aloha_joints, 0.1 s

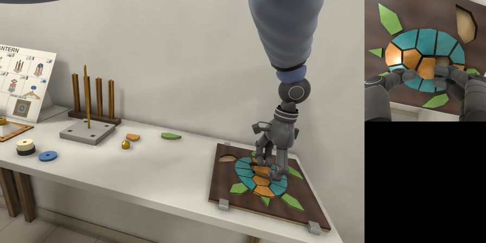R joints -4 104 -24 64 -69 24 73, 425 -1075 37, 0 0 -100, 99 -12 0, 35, tips 0 -30 159, 15 27 160, -15 28 160. Torso joints 640. Base. Camera -90 -711 409, 91 -13 -39, -9 -99 11
[-0.078, 1.818, -0.424, 1.125, -1.209, 0.427, 1.280, 0.23, 0.000, -0.030, 0.159, 0.015, 0.027, 0.160, -0.015, 0.028, 0.160, 0.640, 0.000, 0.000, 0.000]

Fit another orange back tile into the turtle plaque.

[-0.078, 1.817, -0.425, 1.128, -1.207, 0.424, 1.281, 0.13, 0.000, -0.027, 0.157, 0.015, 0.024, 0.159, -0.015, 0.026, 0.159, 0.639, 0.000, 0.000, 0.000]
